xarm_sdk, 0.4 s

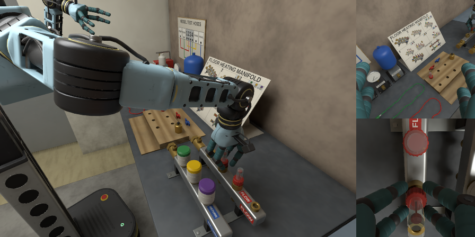R 382 -570 109, 0 1 -100, -94 34 0, 17, tips 19 -17 131, 19 16 131, -19 16 131, -19 -17 131. L 398 154 449, 54 -72 -44, -84 -49 -24, 112, tips 19 66 131, 19 -66 131, -19 -66 131, -19 66 131. Base. Camera 24 -773 514, 56 63 -54, 73 -68 -4
right.set_servo_cartesian([382.3, -569.9, 108.6, 179.7, 0.4, -110.1])
right.set_gripper_position(132)
right.move_thumb(19.0, -17.1, 130.9)
right.move_index(18.6, 16.5, 131.1)
right.move_middle(-18.6, 16.3, 130.9)
right.move_ring(-18.6, -16.9, 130.9)
left.set_servo_cartesian([398.1, 154.5, 448.9, -151.5, -60.3, -84.9])
left.set_gripper_position(850)
left.move_thumb(18.6, 66.1, 131.0)
left.move_index(18.6, -66.2, 131.0)
left.move_middle(-18.6, -66.2, 131.0)
left.move_ring(-18.6, 66.1, 131.0)
base.move(0.0, 0.0, 0.0)

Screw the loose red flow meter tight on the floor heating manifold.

right.set_servo_cartesian([381.5, -569.8, 108.1, 180.0, 0.3, -110.2])
right.set_gripper_position(81)
right.move_thumb(19.0, -12.1, 130.9)
right.move_index(18.6, 11.5, 131.1)
right.move_middle(-18.6, 11.3, 130.9)
right.move_ring(-18.6, -11.9, 130.9)
left.set_servo_cartesian([397.9, 154.6, 449.0, -151.4, -60.3, -85.0])
